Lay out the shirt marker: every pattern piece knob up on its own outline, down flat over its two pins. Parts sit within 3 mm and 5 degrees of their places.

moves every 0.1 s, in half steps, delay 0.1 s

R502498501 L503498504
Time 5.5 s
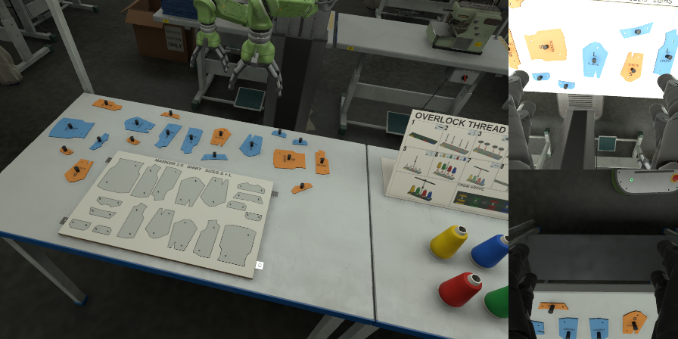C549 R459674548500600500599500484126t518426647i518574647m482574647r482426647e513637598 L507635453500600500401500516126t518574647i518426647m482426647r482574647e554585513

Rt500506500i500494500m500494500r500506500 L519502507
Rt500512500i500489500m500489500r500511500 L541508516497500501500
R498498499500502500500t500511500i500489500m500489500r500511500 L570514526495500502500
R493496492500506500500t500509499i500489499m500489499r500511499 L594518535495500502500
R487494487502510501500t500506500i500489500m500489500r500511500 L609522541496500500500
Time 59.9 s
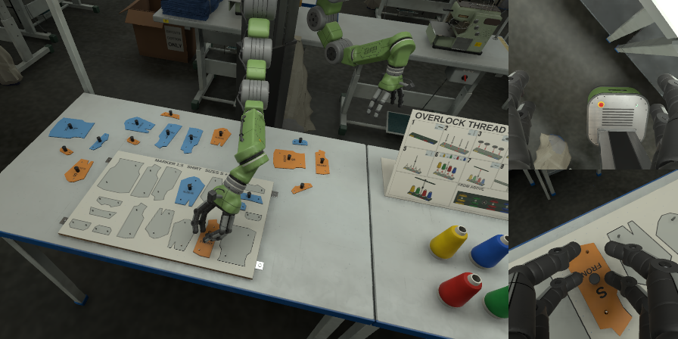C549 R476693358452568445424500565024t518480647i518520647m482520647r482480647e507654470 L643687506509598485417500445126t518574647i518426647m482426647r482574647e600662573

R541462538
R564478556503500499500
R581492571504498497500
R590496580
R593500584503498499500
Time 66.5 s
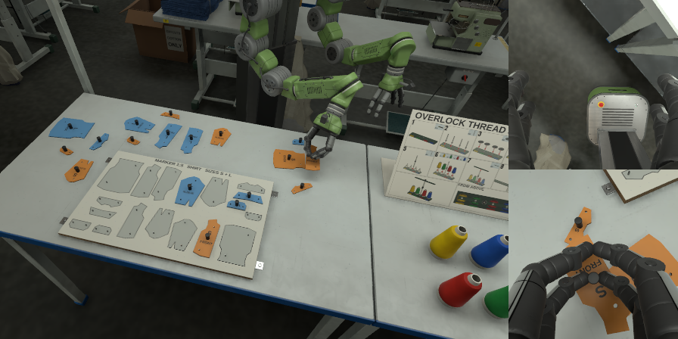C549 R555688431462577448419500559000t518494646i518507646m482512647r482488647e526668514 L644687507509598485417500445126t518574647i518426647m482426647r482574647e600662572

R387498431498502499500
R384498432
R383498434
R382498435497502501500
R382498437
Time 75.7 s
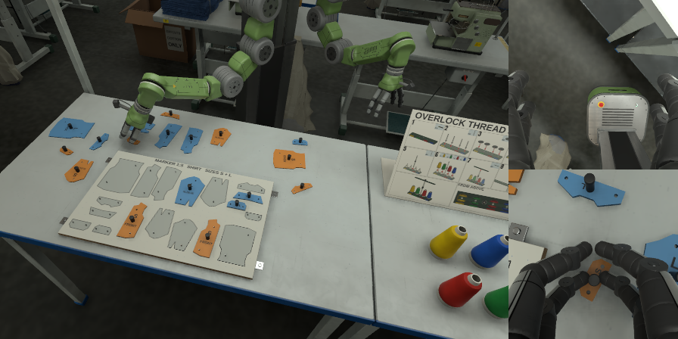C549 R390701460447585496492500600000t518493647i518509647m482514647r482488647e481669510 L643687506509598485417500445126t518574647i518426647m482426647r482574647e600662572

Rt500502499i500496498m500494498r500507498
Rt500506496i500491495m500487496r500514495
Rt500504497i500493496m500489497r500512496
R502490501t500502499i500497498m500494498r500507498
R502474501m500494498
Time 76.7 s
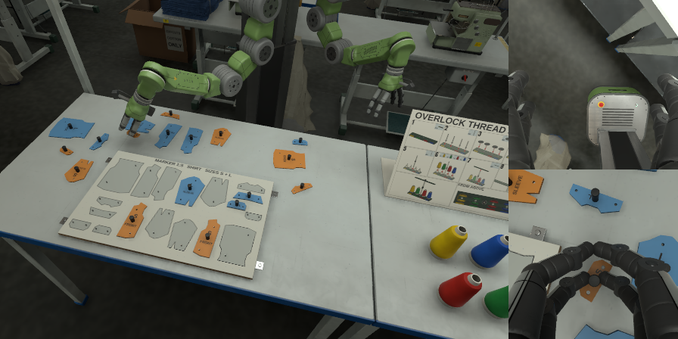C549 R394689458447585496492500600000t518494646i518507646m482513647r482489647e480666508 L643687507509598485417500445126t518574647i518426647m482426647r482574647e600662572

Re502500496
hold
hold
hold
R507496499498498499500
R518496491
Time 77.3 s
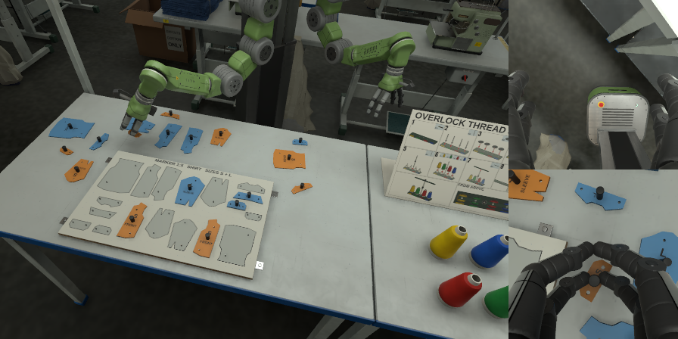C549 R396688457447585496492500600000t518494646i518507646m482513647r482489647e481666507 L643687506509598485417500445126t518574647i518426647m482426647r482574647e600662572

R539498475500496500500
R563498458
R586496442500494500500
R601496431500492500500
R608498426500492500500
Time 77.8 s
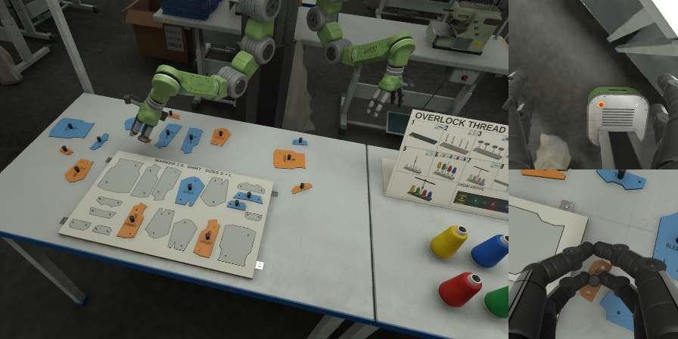C549 R412688445447585493488500599000t518494646i518507646m482513647r482489647e489667505 L643687506510598485417500445126t518574647i518426647m482426647r482574647e600662572

R610498425500492500500
R610500427500492500500
R608498426498492499500
R608498426499492497500
R610498427499492497500
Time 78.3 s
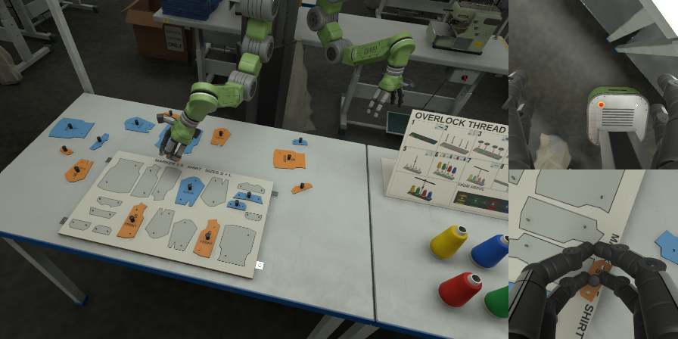C549 R442688424447584489481500598000t518494646i518507646m482513647r482489647e498665497 L643687506510598485417500445126t518574647i518426647m482426647r482574647e600662572

R610498427498490499500
R609496424500490500500
R609496424500492500500
R608496426498492499500
R607498428498492499500
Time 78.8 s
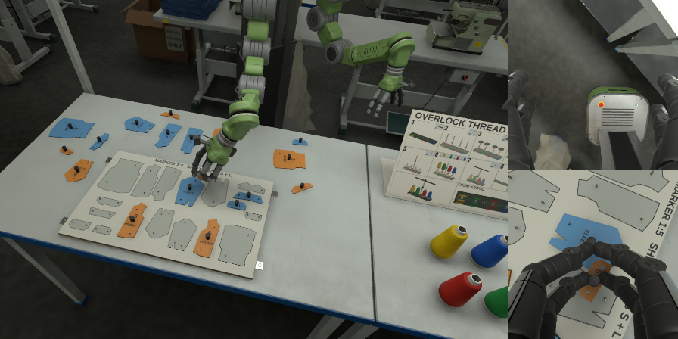C549 R472688403448584486473499596000t518494646i518507646m482513647r482489647e508658483 L643687506510598485417500445126t518574647i518426647m482426647r482574647e600662572

R608498426498490499500
R607500428498490499500
R600506433499492497500
R579516448497494496500
R554526462496494498500
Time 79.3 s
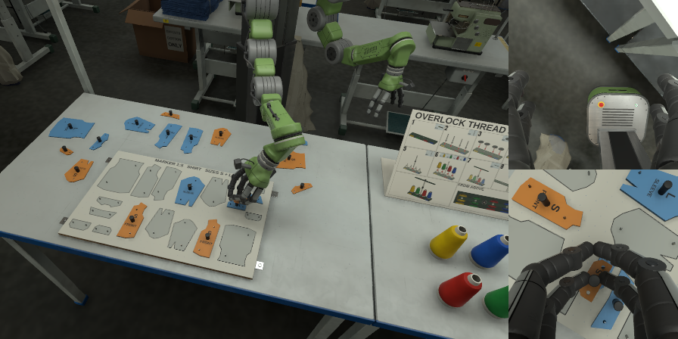C549 R501689383449584483466499594000t518494646i518507646m482513647r482489647e520648468 L643687506510598485417500445126t518574647i518426647m482426647r482574647e600662573

R528526480
R510520494
hold
R498502504
hold
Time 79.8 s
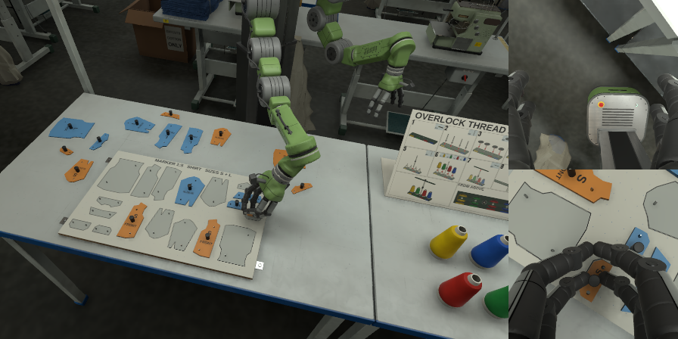C549 R507694379450584481465500593000t518494646i518507646m482513647r482489647e522647466 L643687506509598485417500445126t518574647i518426647m482426647r482574647e600662573

R499498502
hold
R497500501
R496502500501500498500
R497504501
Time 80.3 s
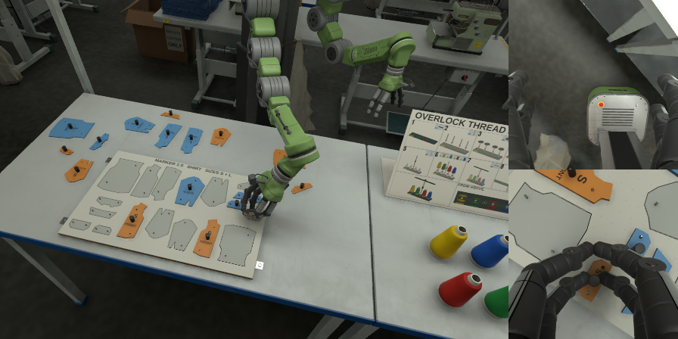C549 R507695378450584481464500593000t518494646i518507646m482513647r482489647e522647466 L643687506509598485417500445126t518574647i518426647m482426647r482574647e600662573

R499506502
R499508502
R499506502
R500506504
R500506504
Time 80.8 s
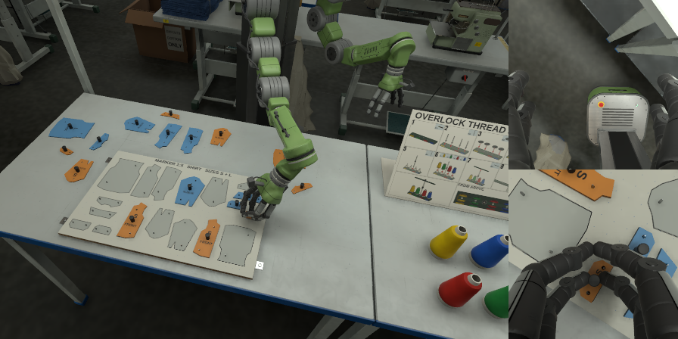C549 R506697378451585481464500593000t518494646i518507646m482513647r482489647e522647466 L643687506509598485417500445126t518574647i518426647m482426647r482574647e600662573

R501504503t500498499i500501499m500497498r500503498
R501502503t500491500i500508500m500503499r500496499
Rt500487501i500512501m500507500r500492500
Rt500489501i500511501m500507500r500491500
Ri500507501r500492500
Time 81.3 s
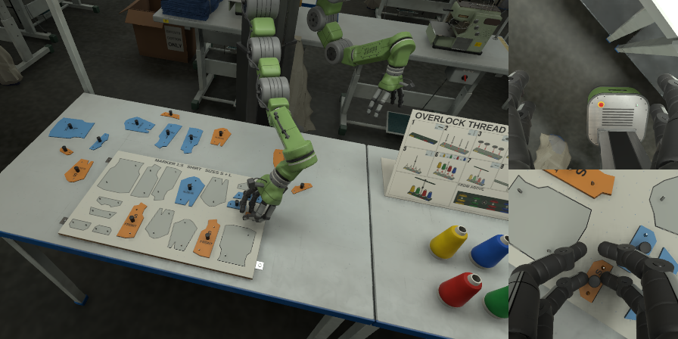C549 R506698378451585481464500593015t518484647i518515646m482516646r482485647e522648466 L643687506509598485417500445126t518574647i518426647m482426647r482574647e600662573

Rm500504500r500497500
Rt500499500m500502500
Rm500500501
Rm500499500
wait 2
R499484502
R498468504
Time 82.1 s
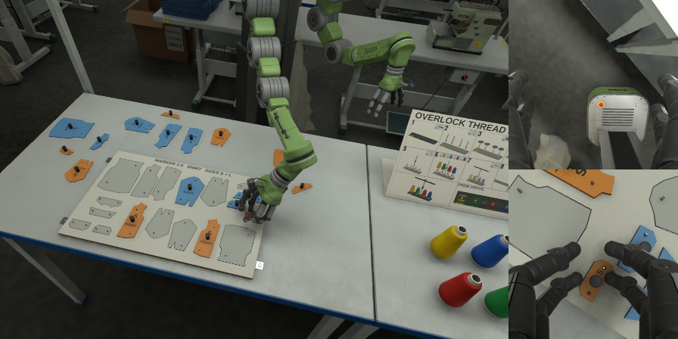C549 R506698378451585481464500593024t518480647i518519647m482520646r482480647e522648466 L643687506509598485417500445126t518574647i518426647m482426647r482574647e600662573

R494456513500504500500
R484454528501510498500
R465464552500520496500
R449480577501532494500
R436492598504540493500
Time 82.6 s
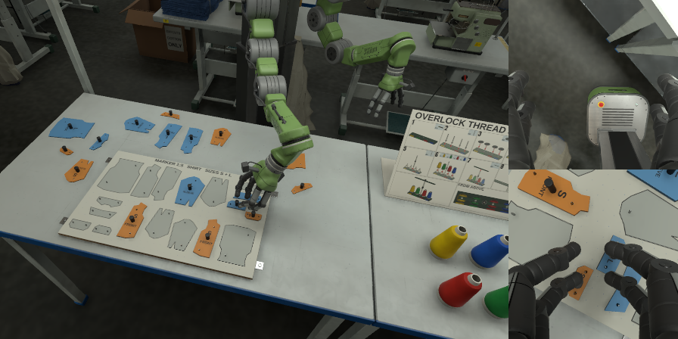C549 R499688389451586488478502598024t518480647i518520647m482520646r482480647e518650471 L643687506509598485417500445126t518574647i518426647m482426647r482574647e600662573

R429496608504544491500
R425500612503546490500
R424500614503546490500
R424500614502548492500
R424500614500548491500
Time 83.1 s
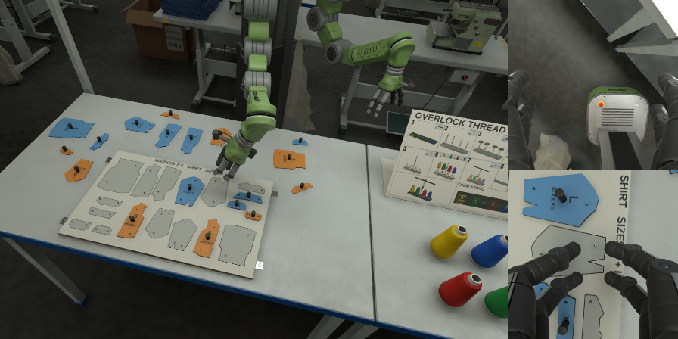C549 R479688419459591507520501598024t518480647i518520647m482520646r482480647e507655488 L643687507509598485417500445126t518574647i518426647m482426647r482574647e600662572

R423502616500546491500
R423500616500546491500
R424500614500548491500
R423502616497548492500
R426506613496544494500e488478565 Le501502498
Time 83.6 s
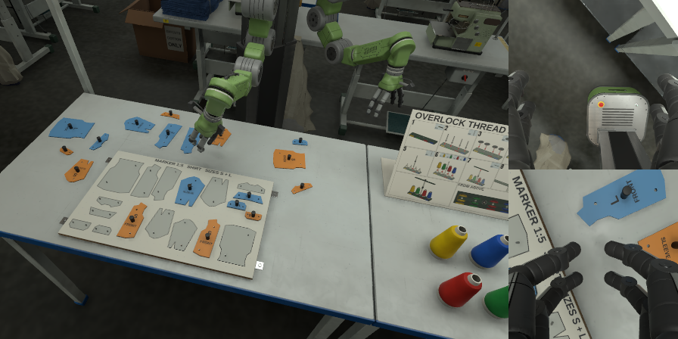C549 R459688450474595518559501581024t518480647i518520647m482520646r482480647e500653508 L643687507509598485417500445126t518574647i518426647m482426647r482574647e600662572

R430508606496542494500
R444516586498534495500
R460526563499524497500
R478526536500514500500
R490520515500506500500
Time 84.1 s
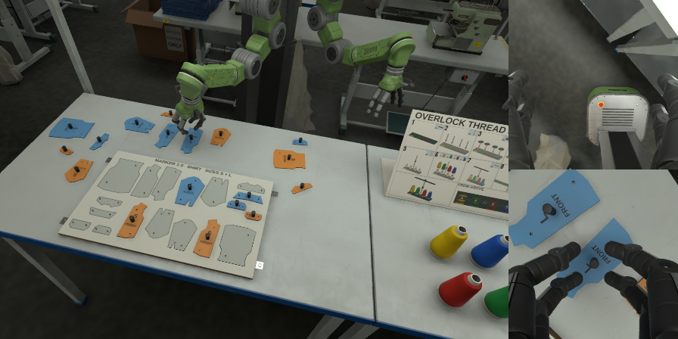C549 R446694470483596521578500562024t518480647i518520647m482520646r482480647e498654518 L643687507509598485417500445126t518574647i518426647m482426647r482574647e600662572

R497510505
hold
hold
hold
R500512504
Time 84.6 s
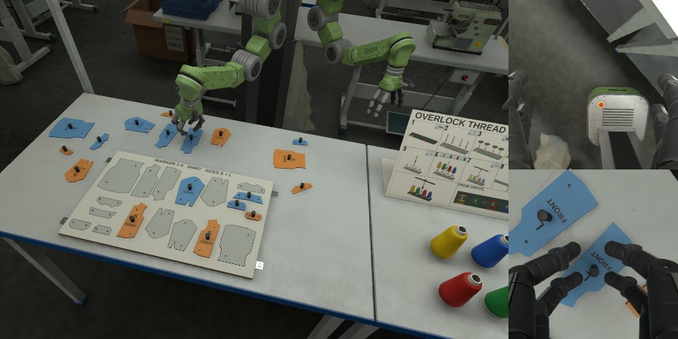C549 R446695470483596522579500561024t518480647i518520647m482520646r482480647e498655518 L643687507509598485417500445126t518574647i518426647m482426647r482574647e600662572

R500526504e503512504 Le500502500
R499528502e503512504
R499522502t500503500i500497500m500498500r500503500e503510504
R501516503t500505500i500495500m500496500r500505500e503508504
R501510503t500505500i500495500m500496500r500505500e501506503
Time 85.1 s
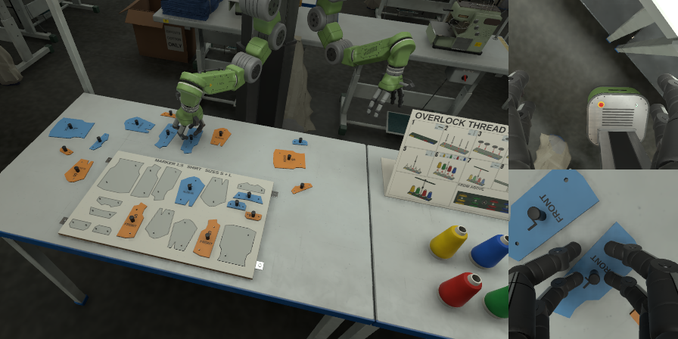C549 R446701470483596522579500561019t518483647i518518647m482518646r482482647e499658519 L643687506509598485417500445126t518574647i518426647m482426647r482574647e600663572

Rt500505500i500495500m500496500r500505500e502502501
Rt500505500i500495500m500496500r500505500
Rt500505500i500495500m500496500r500505500
Rt500505500i500495500m500495500r500506500
Rt500505500i500495500m500495500r500501500
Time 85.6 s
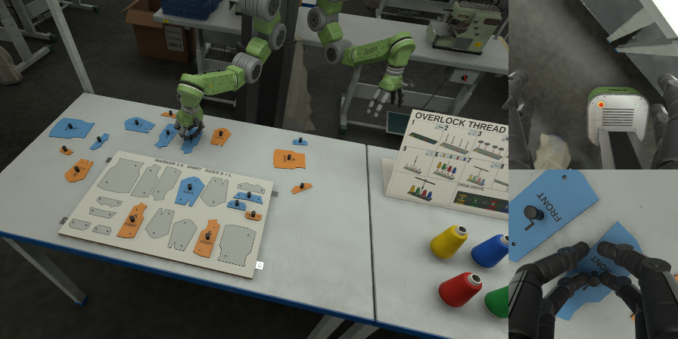C549 R446702470483596522579500561006t518490647i518511647m482514647r482488647e499658519 L643687507509598485417500445126t518574647i518426647m482426647r482574647e600663572

Rt500505500i500495500m500501500
Rt500501499i500499499m500498499r500504498
Rt500503498i500494497m500492497r500510496
Rt500507496i500488494m500485494r500516494
Rt500512494i500482490m500478490r500522490
R501496503t500506497i500491496m500488495r500513495
R501482503t500501500i500498499m500494498r500506498
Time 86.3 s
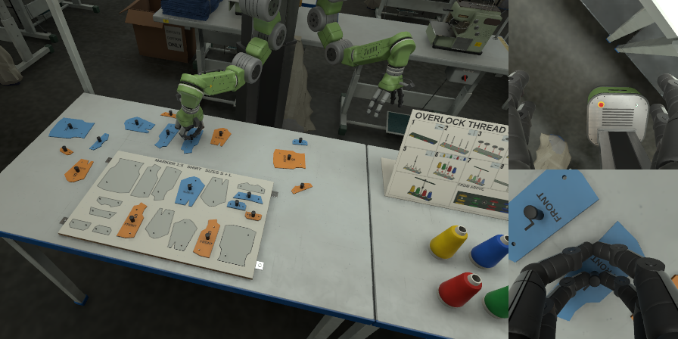C549 R446702470483596522579500561000t518494646i518506645m482513647r482490647e499658519 L643687506509598485417500445126t518574647i518426647m482426647r482574647e600663572

R500466500t500500499i500499500
R497450492t500500499i500499499
R495442484500502500500t500501499i500498499
R494454477
R494474477e487486476
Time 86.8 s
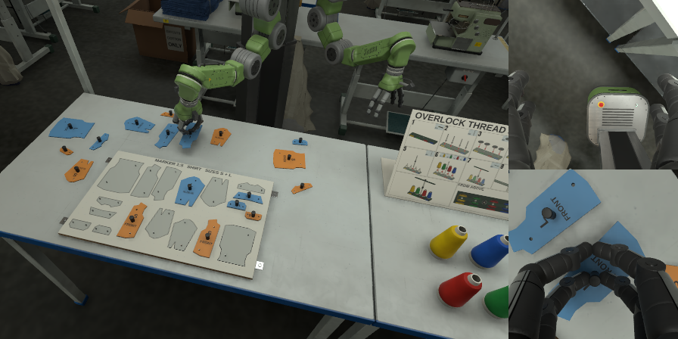C549 R445691467483596522579500561000t518493645i518506645m482513647r482489647e497650515 L643687507509598485417500445126t518574647i518426647m482426647r482574647e600663572

R495488487
R499496497
Rt500503499i500497499
hold
hold
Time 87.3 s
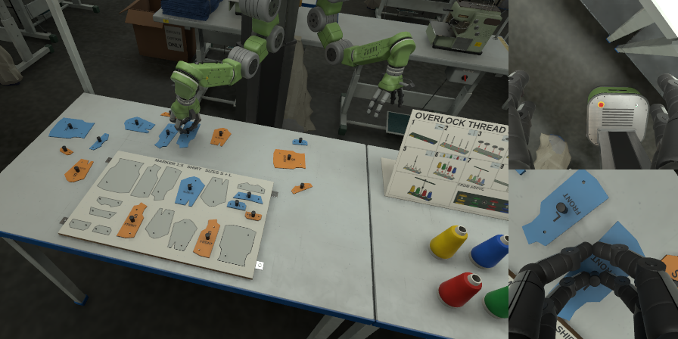C549 R445689465483596522579500561000t518493646i518506646m482513647r482489647e496649513 L643687506509598485417500445126t518574647i518426647m482426647r482574647e600663572

R499500497t500502500
R496500485
R492498462500502500500
R485498439t500502499
R479498416499504502500e467480430
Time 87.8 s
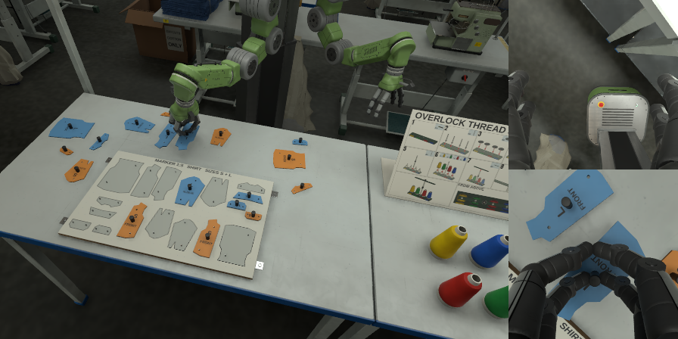C549 R444689460484596522580500560000t518493646i518507646m482513647r482489647e494649509 L643687507509598485417500445126t518574647i518426647m482426647r482574647e600663572

R475498401e463468417
R476496395497504501500e461464412
R477498393497504501500
R476500395496504500500
R477504402495504502500
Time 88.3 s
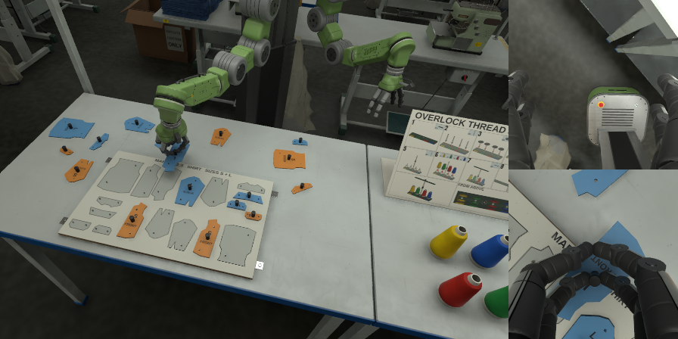C549 R437689430484596524582499557000t518494646i518507646m482513647r482489647e481639481 L643687506509598485417500445126t518574647i518426647m482426647r482574647e600663572

R483514422
R487524445
R493526470
R498520490
R500510500497502501500
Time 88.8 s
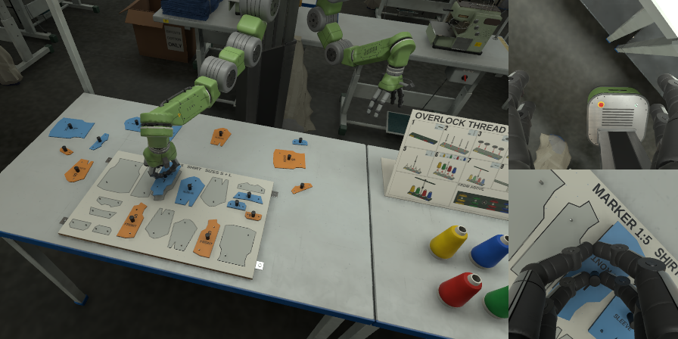C549 R433694414484596524583500555000t518494646i518507646m482513647r482489647e477636469 L643687506509598485417500445126t518574647i518426647m482426647r482574647e600663572

hold
hold
hold
R501502503498498499500
R500504504
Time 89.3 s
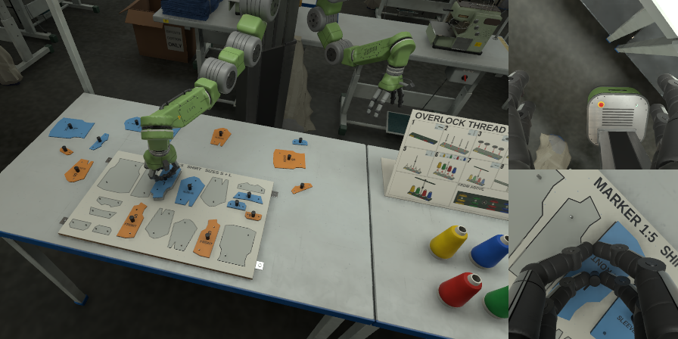C549 R433696414484596523584500555000t518494646i518507646m482513647r482489647e477637469 L643687506509598485417500445126t518574647i518426647m482426647r482574647e600663572

R500506504
R501508503
R501508503
R501506503i500497499
R501502503t500498500i500501500m500497498r500503498
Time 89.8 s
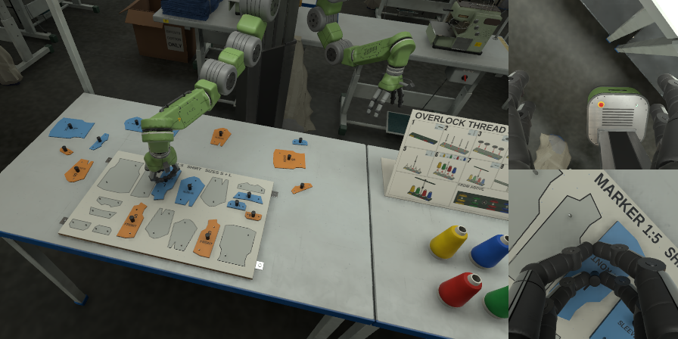C549 R433699414485596523583500555000t518494646i518507646m482513647r482489647e477638469 L643687506509598485417500445126t518574647i518426647m482426647r482574647e600663572

Rt500491500i500508500m500502499r500496499
Rt500487501i500513501m500506500r500491500
R500498504m500507500r500491500
hold
Rt500498500m500502500
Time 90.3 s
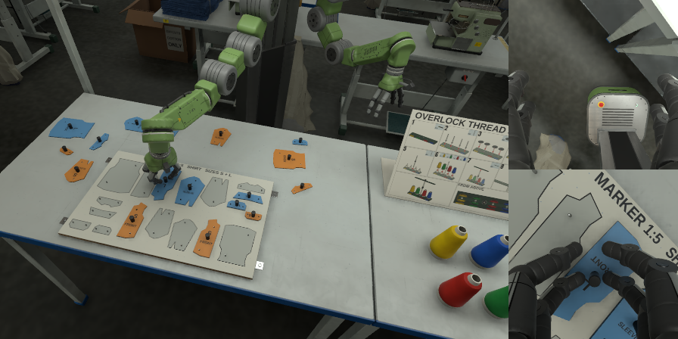C549 R433699414485596522583500555021t518481647i518518647m482519647r482482647e477639469 L643687506509598485417500445126t518574647i518426647m482426647r482574647e600663572

R501498503r500499500
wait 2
R501484503
R500470504
R496460513
R489456526
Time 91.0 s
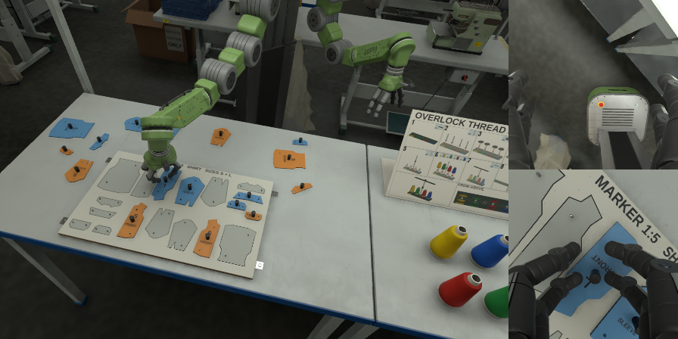C549 R433696414484596522583501555024t518480647i518520647m482520647r482480647e477637469 L643687506509598485417500445126t518574647i518426647m482426647r482574647e600663572

R473464549500502500500
R459478574500504500500
R448490592500506500500
R440496604
R440500609503504499500
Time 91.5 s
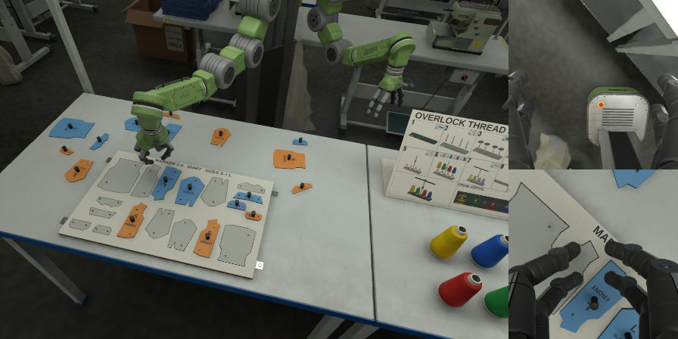C549 R424689429485596522585501553024t518480647i518520647m482520647r482480647e475639480 L643687506509598485417500445126t518574647i518426647m482426647r482574647e600663572

R440498609503506499500
R441498607502506501500
R438500608502506501500
R438500608
R438498608502504501500
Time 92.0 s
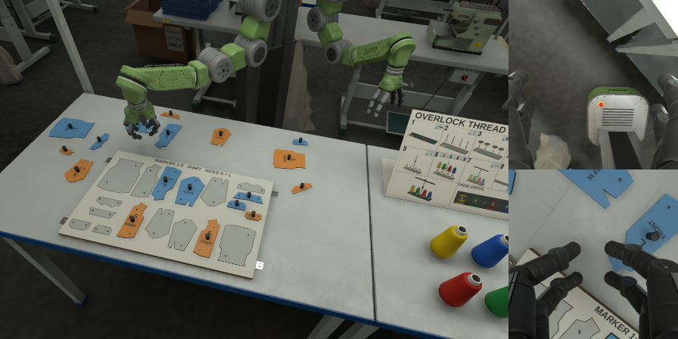C549 R406689461486596523587501549024t518480647i518520647m482520647r482480647e470644499 L643687506509598485417500445126t518574647i518426647m482426647r482574647e601663572

R442500603502506501500
R446508596
R455516578502504501500
R469524558
R484522532
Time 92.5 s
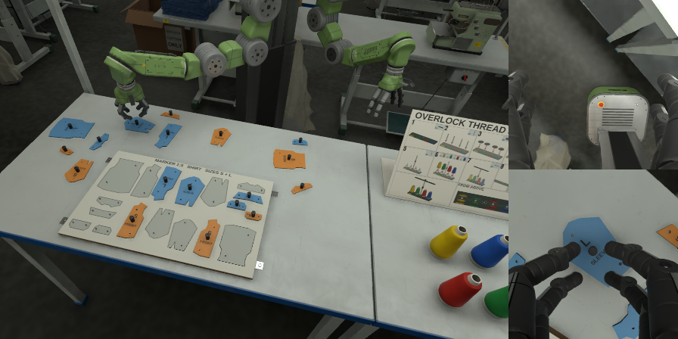C549 R392691484487596524589500546024t518480647i518520647m482520647r482480647e465645507 L643687507509598485417500445126t518574647i518426647m482426647r482574647e601663572

R496518513
hold
R502502501
hold
hold
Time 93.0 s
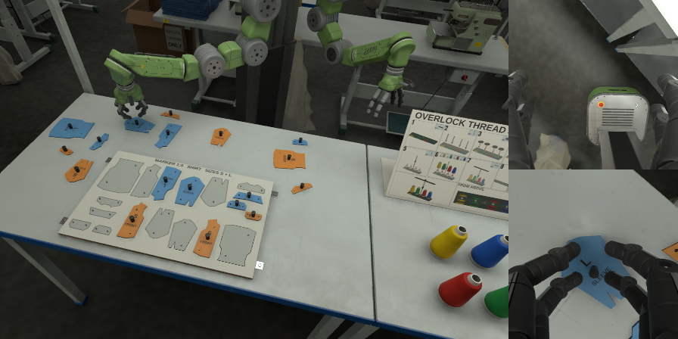C549 R390695488487596525589500545024t518480647i518520647m482520647r482480647e465648509 L643687507509598485417500445126t518574647i518426647m482426647r482574647e601663572

R501512503498502499500
R501524503
R502526501
R500522500t500503500i500497500m500497500r500503500
R500516500t500505500i500494500m500495500r500505500
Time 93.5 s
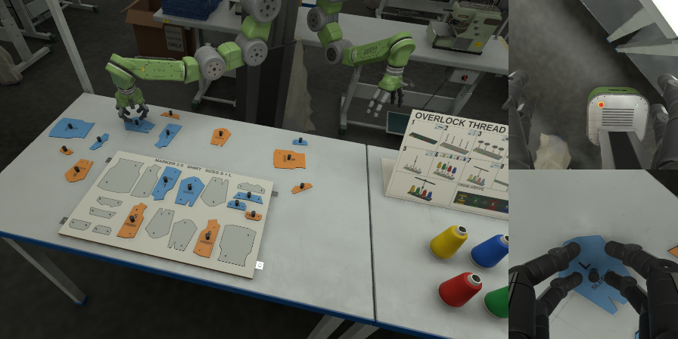C549 R390699488488596524590500544024t518480647i518520647m482520647r482480647e465650509 L643687507509598485417500445126t518574647i518426647m482426647r482574647e601663572

R501508503t500505500m500495500r500505500
R501502503t500505500i500494500m500495500r500506500
Rt500505500i500494500m500495500r500506500
Rt500505500i500494500m500495500r500506500
Rt500505500i500494500m500495500r500506500
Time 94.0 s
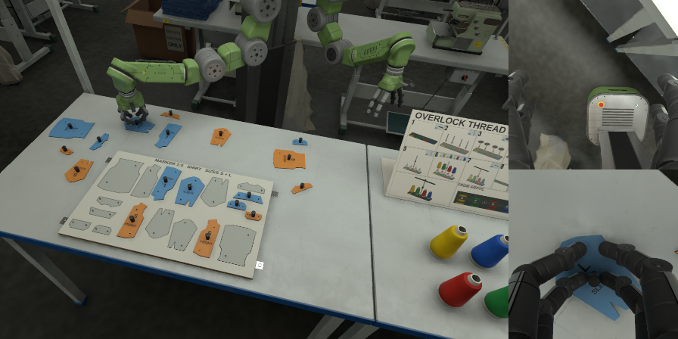C549 R390702488488596524590500544008t518488647i518512647m482513647r482487647e465651509 L643687507509598485417500445126t518574647i518426647m482426647r482574647e601663572

Rt500505500i500494500m500500499r500501500
Rt500505500i500495500m500500499r500500499
Rt500502499i500497498m500494498r500506497
Rt500505497i500491495m500487496r500513495
hold
Rt500502499i500496498m500493498r500508498
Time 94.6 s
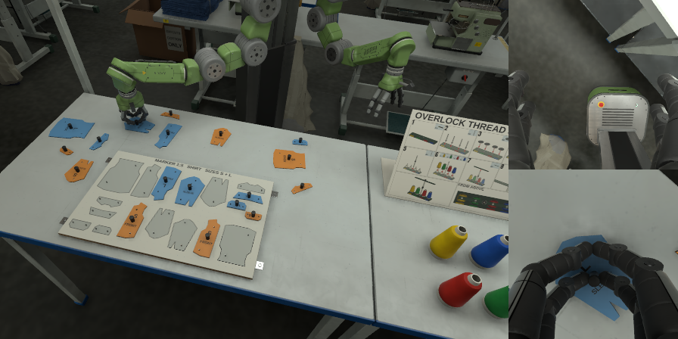C549 R390702488488596524590500544000t518493646i518505646m482512647r482489647e465651509 L643687507509598485417500445126t518574647i518426647m482426647r482574647e601663572

R501496503
R501482503e498486499
R502464501r500508497
R510448494500496500500
R519444485500490500500
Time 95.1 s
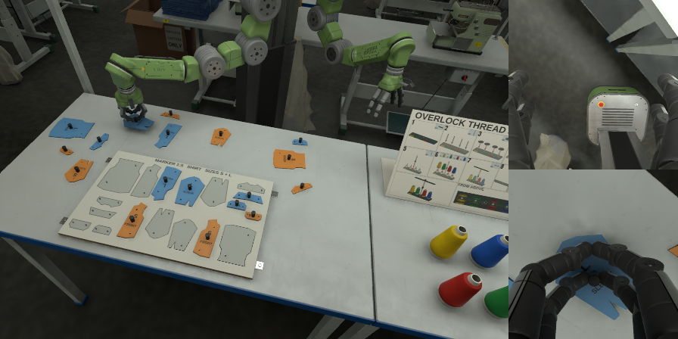C549 R391695487487596524589500546000t518493646i518506646m482513647r482489648e465647509 L643687507509598485417500445126t518574647i518426647m482426647r482574647e600663572

R520456481500488500500t500501499i500497498
R520474483500490500500
R514488489501494498500
Rt500502499i500496499
hold
